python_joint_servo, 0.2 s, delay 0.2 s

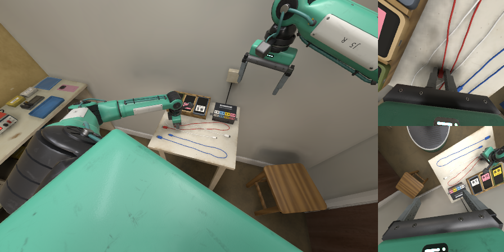R joints 98 7 -80 83 -84 102 -103, 573 67 1211, 0 0 -100, 0 100 0, 110. L joints 29 57 -49 100 59 -80 166, 511 388 812, 1 -1 -100, -74 -67 0, 18. Torso joints 727. Camera 117 42 1509, 50 33 -80, 55 -84 0
right.servo_j([1.703, 0.128, -1.393, 1.441, -1.465, 1.779, -1.806])
right.gripper.move(0.110)
left.servo_j([0.504, 0.991, -0.858, 1.738, 1.025, -1.403, 2.890])
left.gripper.move(0.018)
torso.move(0.727)

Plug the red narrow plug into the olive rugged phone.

right.servo_j([1.704, 0.125, -1.394, 1.438, -1.465, 1.779, -1.807])
left.servo_j([0.500, 0.993, -0.859, 1.734, 1.024, -1.399, 2.886])
left.gripper.move(0.000)
